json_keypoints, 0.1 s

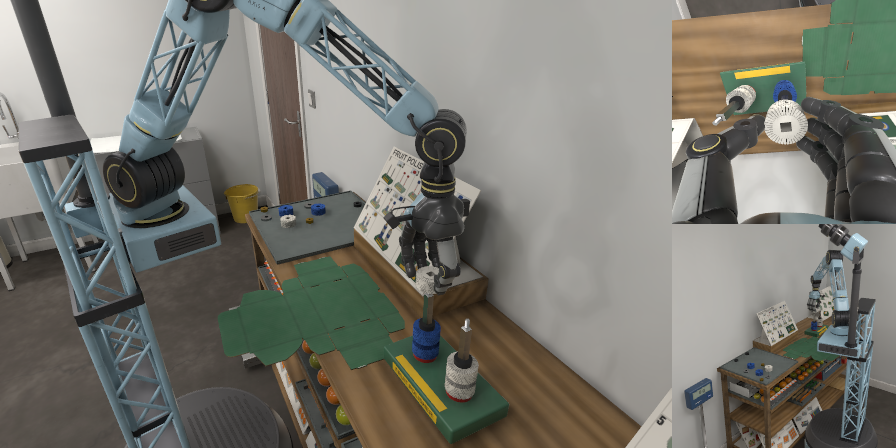R 451 -563 260, 0 1 -100, 33 94 1, 52, tips 0 -36 176, 30 30 177, 0 39 178, -30 30 177. Base. Camera -86 -1053 740, 48 75 -45, 83 -56 -5
{"arm": {"points": [450.5, -564.3, 379.6, 438.8, -597.4, 259.3, 462.6, -529.6, 259.8], "thumb": [0.0, -36.1, 175.9], "index": [30.3, 30.4, 177.2], "middle": [0.0, 39.1, 178.4], "ring": [-30.3, 30.2, 177.1]}, "base": [0.0, 0.0, 0.000]}

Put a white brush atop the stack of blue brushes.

{"arm": {"points": [450.1, -563.6, 364.4, 440.9, -589.6, 244.2, 459.8, -535.9, 244.6], "thumb": [0.0, -29.8, 174.7], "index": [30.3, 30.0, 177.2], "middle": [0.0, 28.1, 176.5], "ring": [-30.3, 29.8, 177.1]}, "base": [0.1, -0.1, 0.000]}
